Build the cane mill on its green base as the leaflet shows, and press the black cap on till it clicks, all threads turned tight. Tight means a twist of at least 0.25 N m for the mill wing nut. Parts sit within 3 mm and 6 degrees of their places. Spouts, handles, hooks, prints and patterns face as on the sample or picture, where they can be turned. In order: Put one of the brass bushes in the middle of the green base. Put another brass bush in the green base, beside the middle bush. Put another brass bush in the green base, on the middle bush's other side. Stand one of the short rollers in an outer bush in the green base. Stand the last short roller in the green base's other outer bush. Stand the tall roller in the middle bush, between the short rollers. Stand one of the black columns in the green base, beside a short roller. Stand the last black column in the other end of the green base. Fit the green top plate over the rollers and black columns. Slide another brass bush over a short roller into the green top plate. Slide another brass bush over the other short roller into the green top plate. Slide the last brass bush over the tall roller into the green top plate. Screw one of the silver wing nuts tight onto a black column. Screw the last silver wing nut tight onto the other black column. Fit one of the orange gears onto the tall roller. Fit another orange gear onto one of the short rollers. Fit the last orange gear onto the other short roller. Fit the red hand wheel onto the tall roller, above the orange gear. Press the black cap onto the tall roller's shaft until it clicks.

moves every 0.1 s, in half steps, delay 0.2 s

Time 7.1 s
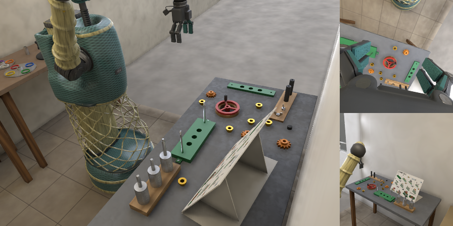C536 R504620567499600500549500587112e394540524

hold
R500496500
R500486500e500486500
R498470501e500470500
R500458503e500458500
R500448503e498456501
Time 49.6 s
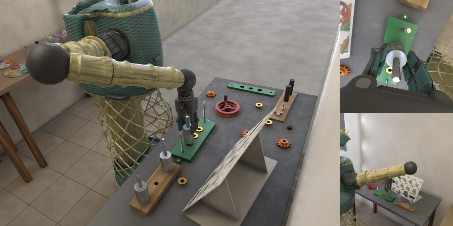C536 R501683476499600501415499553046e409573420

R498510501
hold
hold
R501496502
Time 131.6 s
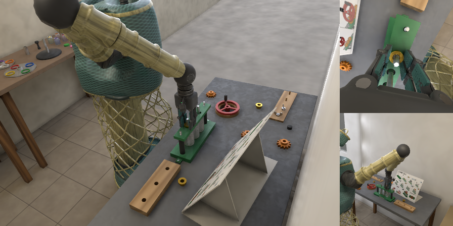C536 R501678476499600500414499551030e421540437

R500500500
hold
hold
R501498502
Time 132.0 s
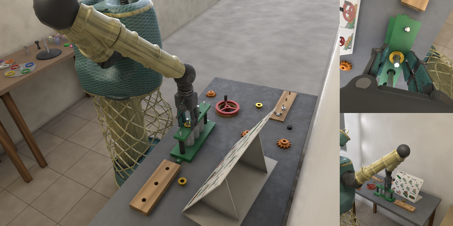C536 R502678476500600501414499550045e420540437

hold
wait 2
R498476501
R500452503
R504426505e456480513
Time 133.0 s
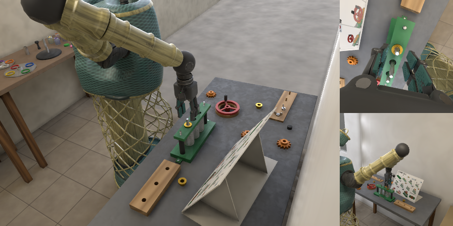C536 R503661477500600501414500551045e412534441

R584478558e595474533
R588496560500500500500e608482533
R588506560e610488534
R588514560e610496534
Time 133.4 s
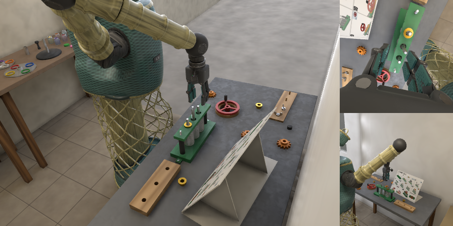C536 R519653488499600501414499551049e431528449

R587520558e609502535
R585526559e606508537
R584530558500498497500e604514539
R584534555e600520540
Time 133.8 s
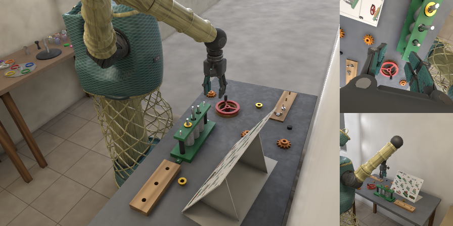C536 R537656500499600501414498551054e455528457

R584536555e598524541
R583540556e597528542
R583540556e592532543
R581544555e590536543
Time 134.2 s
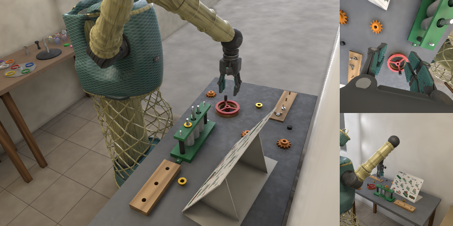C536 R555663512499600501413499550054e476532466

R580546553e587540545
R579548552e582544546
R577550553e579548546
R576552551e577552546
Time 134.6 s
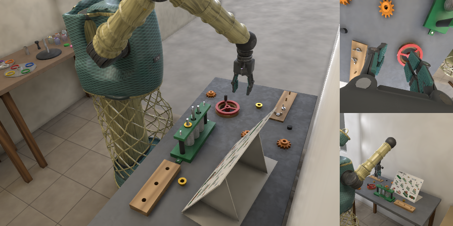C536 R572673524499600501413499550054e495541476

R573556548e574554546
R571562545e568558545
R564564540e563560542
R545558530497498497500e548552533
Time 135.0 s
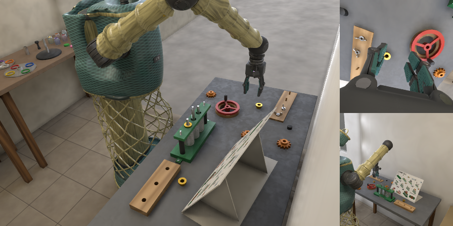C536 R588684535499600501413498550054e511553486

R528546518
R511528507500500497500
hold
hold
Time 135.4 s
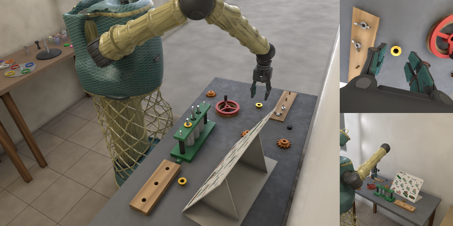C536 R597695541499600500413499549054e519562491

R500500500
R501504502
R500526500
R497550500
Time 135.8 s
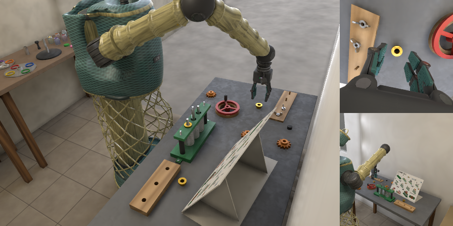C536 R597695541500600500413500550054e519562491

R497554503
R498544501
R500522500
hold
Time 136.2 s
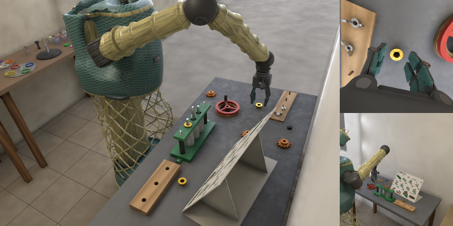C536 R597705541500600500413500550054e522567492

R500500500
R498500501500500500460
R500500500500500500460
R500500500500500500460
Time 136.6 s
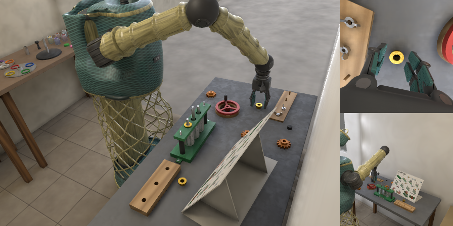C536 R597707541500600500413500550054e522568492

R500500500500500500465
hold
hold
hold
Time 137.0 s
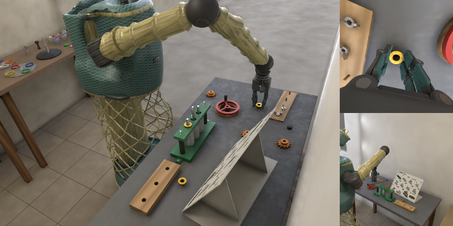C536 R597707541500600500413500550031e522568492

hold
R493478498
R484456493e477468485
R465438482e462450472
R446432472e450438464
R434432464e439432460
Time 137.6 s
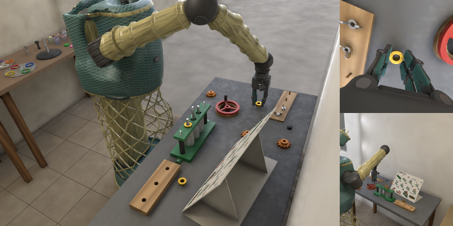C536 R594701540500600500413500549031e518561489

R427436462e433434459
R423440460500502503500e430440459
R420440460e426442457
R419444458
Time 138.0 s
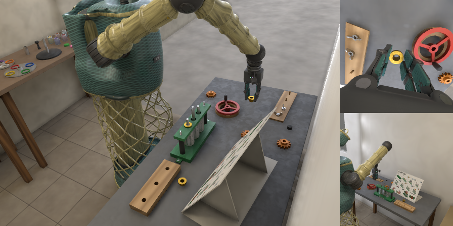C536 R580687532501600500413501550031e504546481

R419446458
R418450456
R416452458e412460456
R415454456
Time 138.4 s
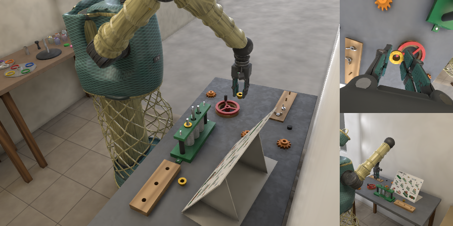C536 R563675524501600500413500550031e486535473

R415456453
R413458455
R412462456500502503500e400476458
R411468454
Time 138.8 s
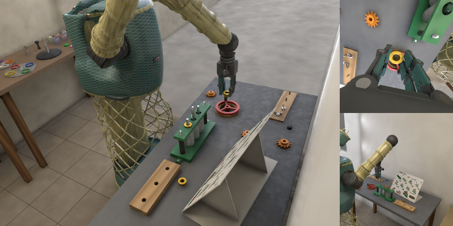C536 R545665514501600501413500550031e466527464

R410474450
R411488452
R416502458e412504466
R441520469e450512474
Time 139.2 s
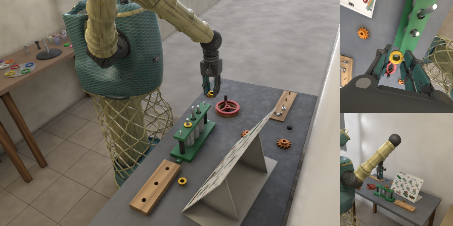C536 R526659504500600501414500551031e444524456

R466532481e489510486
R488526495e507504496
Re506502501
hold
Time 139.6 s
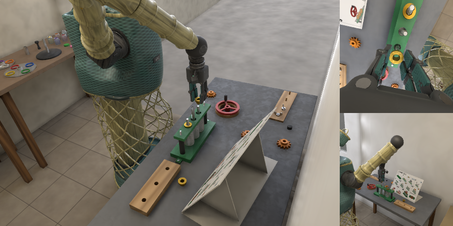C536 R515663498500600501414499551031e438526452

R499498498
hold
hold
R501508502
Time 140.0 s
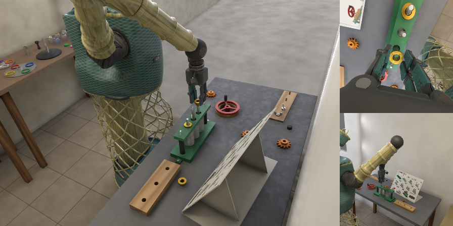C536 R514664498500600500414499551031e438526452

R500520500
R500536500
R500544500
R501542502
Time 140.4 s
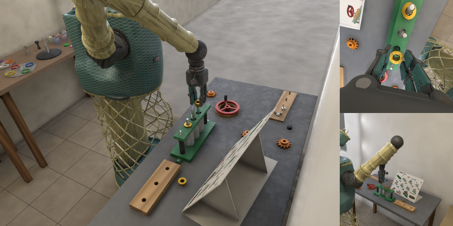C536 R515667498499600500414499551031e441527453

R501532502
R498526501
R498522501
R500516500
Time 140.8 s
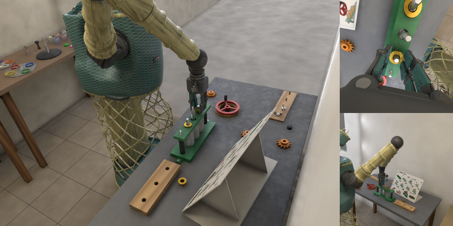C536 R515675498499600500414499551031e448528453

hold
hold
R501508502
hold
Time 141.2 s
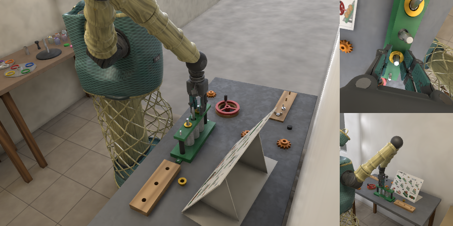C536 R514677498499600500414499551031e449529454

R501516502
R501522502
R500520500
hold
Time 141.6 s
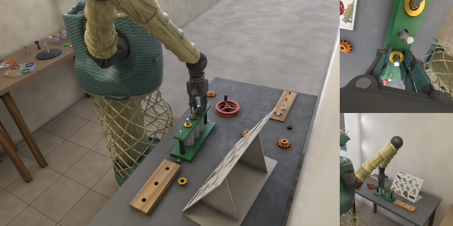C536 R514678498499600500414499551031e450529454

hold
R501508502e502510490
R501502502501500502514e497508490
R501500502e499502496
hold
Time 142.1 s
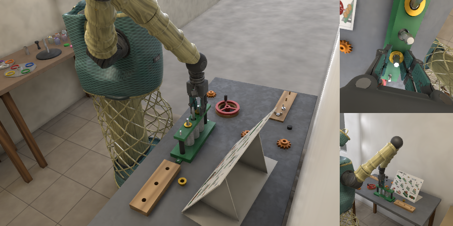C536 R514678498499600500414499551031e450530453

hold
hold
hold
hold
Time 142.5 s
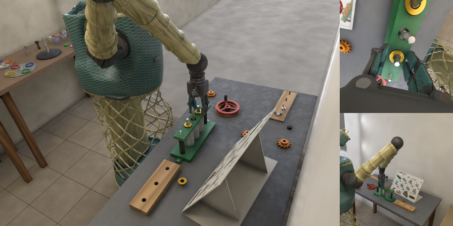C536 R515678499499600501414499551045e450530453

R500474500
R500448500
R496422495500498500500e428480494
R494410489500492500500e412486487
